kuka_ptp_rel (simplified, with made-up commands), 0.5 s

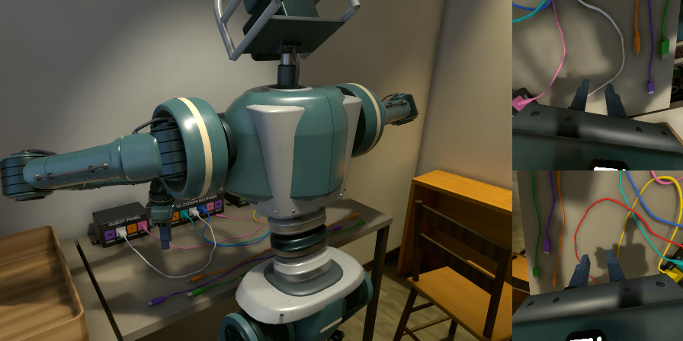R joints 85 81 -112 124 -107 68 -74, 320 -349 85, 0 0 -100, 86 50 0, 30. L joints 73 50 -100 127 -113 79 -40, 322 168 84, 0 0 -100, -86 51 0, 30. Torso joints 449. Base. Camera -525 467 609, 77 -54 -34, -58 -82 1

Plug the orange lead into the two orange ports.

R: PTP_REL {A1 -1.01, A2 20.32, A3 1.08, A4 -2.90, A5 3.44, A6 -2.03, A7 -6.26}
L: PTP_REL {A1 -3.82, A2 -3.01, A3 -1.18, A4 9.03, A5 -5.69, A6 3.86, A7 29.99}
SET_torso({t1 -5.4})
